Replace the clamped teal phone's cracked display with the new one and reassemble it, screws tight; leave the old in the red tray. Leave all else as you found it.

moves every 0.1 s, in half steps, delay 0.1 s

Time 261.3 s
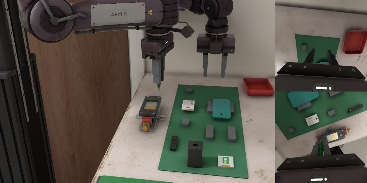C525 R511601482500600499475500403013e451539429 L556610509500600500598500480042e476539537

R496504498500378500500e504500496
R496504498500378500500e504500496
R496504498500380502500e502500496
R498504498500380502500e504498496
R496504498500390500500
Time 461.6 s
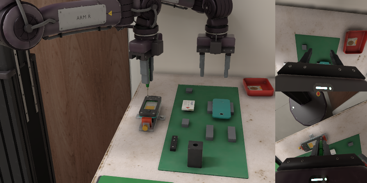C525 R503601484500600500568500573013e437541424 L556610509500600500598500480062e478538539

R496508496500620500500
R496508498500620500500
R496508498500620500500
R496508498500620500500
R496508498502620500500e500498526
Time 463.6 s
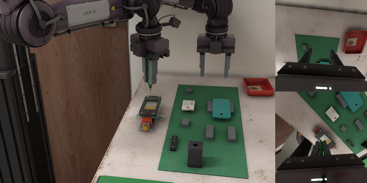C525 R506599473500600500576500435013e440541423 L556610509500600500598500480062e478538539

R524498416502392500500
R526500414500392500500
R526500416498394500500
R524498418500392498500
R524498422500392498500
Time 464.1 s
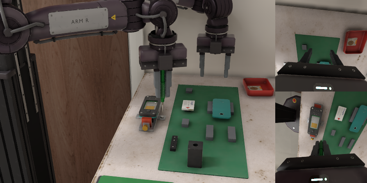C525 R513599450500600500595500532013e430541419 L556610509500600500598500480062e478538539

R520500430500392500500
R518504440500392500500
R512520460500394500500
R504534480498394500500
R500534494500392500500
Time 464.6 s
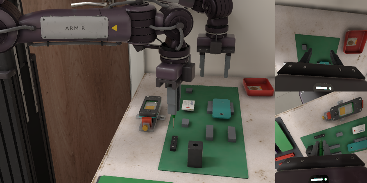C525 R517603437500600500523501597013e428541421 L556610509500600500598500480062e478538539

R498528498500394500500
R498520500500410498500
R498514500500432498500
R498510500500462500500
R498506500
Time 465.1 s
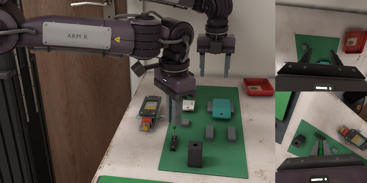C525 R517609436500600499451501587013e430541418 L556610509500600500598500480062e478538539

R498502500
hold
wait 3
R498496500
R498492500
R498488500502500500500
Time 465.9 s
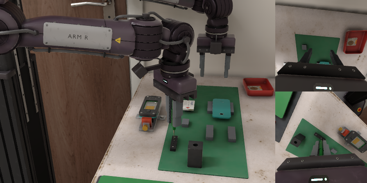C525 R517608436500600499451501587013e430541419 L556610509500600500598500480062e478538539

R498488500
R498488500
R498490500500494500500
R498488500500472500500
R498482500500446500500
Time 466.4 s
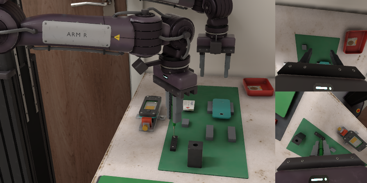C525 R517606436500600500443500582013e430541420 L556610509500600500598500480062e478538539

R500474500500418500500
R496470504500400500500
R490474516500394500500
R482482530500392500500e518500518
R476490538500392500500e516500514
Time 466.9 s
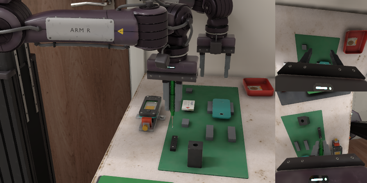C525 R516599440500600500400500505013e433541424 L556610509500600500598500480062e478538539

R474496542500392500500e514502512
R476500540500392500500e508502510
R478500536500392500500e502500506
R478500532500392500500e498500502
R480500528500392500500e496500500
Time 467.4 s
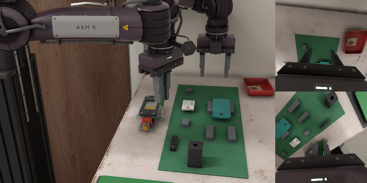C525 R510599451500600500445500416013e433541426 L556610509500600500598500480062e478539539

R484500526500392500500e496500500
R486498524502392500500e498498500
R488498518502392500500e500498500
R490500514500392500500e502500500
R492502510500392500500e506502498
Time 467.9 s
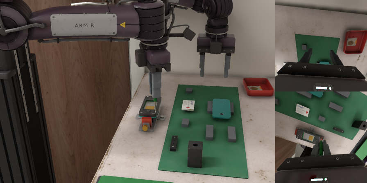C525 R507599457500600500544500410013e432541425 L556610509500600500598500480062e478538539

R494502508500394500500e510500500
R494502504500410500500e510500500
R496504502500430500500
R498504500502460500500
R498502500
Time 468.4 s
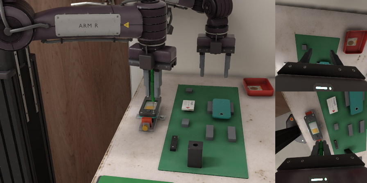C525 R506600458500600500593500463013e435541424 L556610509500600500598500480062e478538539

R498500500500500500500
hold
hold
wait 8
R498500498
R498502498
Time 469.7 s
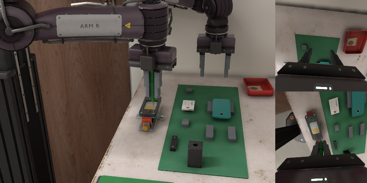C525 R506601458500600500593500463013e435541424 L556610509500600500598500480062e478538539

hold
hold
hold
hold
R498498500
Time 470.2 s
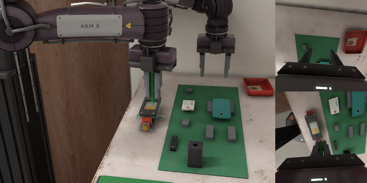C525 R506601458500600500593500463013e435541424 L556610509500600500598500480062e478538539

R498496500
R498498500
R498502500
R498502498
hold
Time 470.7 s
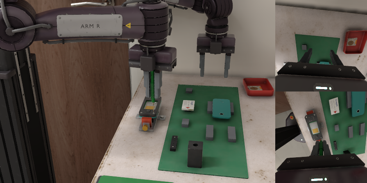C525 R506601458500600500593500463013e435541424 L556610509500600500598500480062e478538539

hold
hold
R498498498
R498496498
R498498500
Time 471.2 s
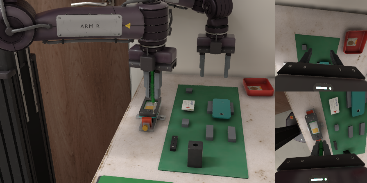C525 R506601458500600500593500463013e435541424 L556610509500600500598500480062e478538539

R498502500
hold
hold
hold
R498498500
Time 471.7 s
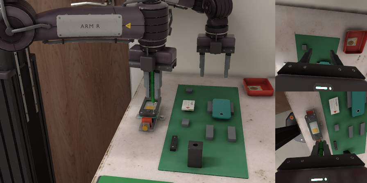C525 R506601458500600500593500463013e435541424 L556610509500600500598500480062e478538539

R498496500
R498498500
R498502500
hold
R498500498
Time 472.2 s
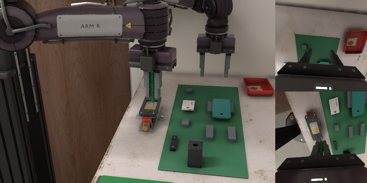C525 R506601458500600500593500463013e435541424 L556610509500600500598500480062e478538539

hold
hold
hold
R498498498
R498496498
